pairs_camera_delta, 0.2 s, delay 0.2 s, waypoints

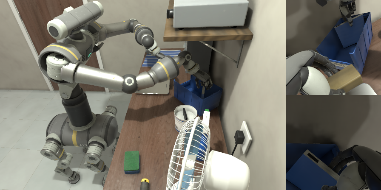R 326 -43 1041, 12 79 60, 93 12 -35, 31, tips 12 18 104, 20 61 105, 5 61 105, -8 34 55, -19 34 49. L 132 -149 1179, 5 92 39, -99 -2 17, 27, tips 13 -20 104, 20 -60 105, 6 -59 105, -8 -36 47, -18 -35 43. Camera 763, -8 -79 -61

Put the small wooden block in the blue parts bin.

R: position x=-48 y=-11 z=-52 rotation rx=+0.0 ry=+0.1 rz=-0.1 grip=+1 thumb thumb_x=+0 thumb_y=-1 thumb_z=+0 index index_x=+0 index_y=+0 index_z=+0 middle middle_x=+0 middle_y=+1 middle_z=+0 ring ring_x=+0 ring_y=+0 ring_z=+0 little little_x=+1 little_y=-1 little_z=+1 | L: position x=+6 y=-8 z=-13 grip=-16 thumb thumb_x=+2 thumb_y=-19 thumb_z=-6 index index_x=-1 index_y=+8 index_z=-2 middle middle_x=-1 middle_y=+11 middle_z=-4 ring ring_x=+0 ring_y=+1 ring_z=+0 little little_x=+1 little_y=+1 little_z=+0
